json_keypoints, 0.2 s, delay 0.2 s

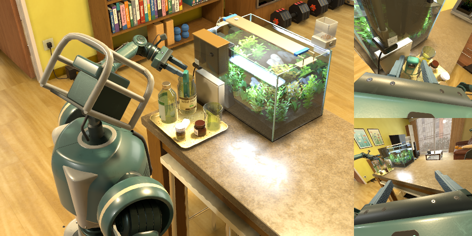R 304 -427 250, 72 69 -7, 69 -72 3, 110. L 525 579 200, 65 -59 -47, -67 -74 0, 44. Camera -145 -1005 1207, 30 75 -59, 91 -41 -5
{"right": {"points": [217.9, -509.6, 258.5, 259.1, -379.9, 248.1, 349.3, -473.5, 252.1]}, "left": {"points": [446.4, 649.9, 256.5, 503.5, 555.5, 199.5, 546.2, 602.9, 199.6]}}

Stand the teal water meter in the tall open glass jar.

{"right": {"points": [217.8, -509.8, 258.4, 259.0, -380.1, 248.0, 349.2, -473.6, 252.0]}, "left": {"points": [413.0, 679.8, 323.6, 459.6, 573.7, 266.7, 523.5, 644.4, 266.9]}}
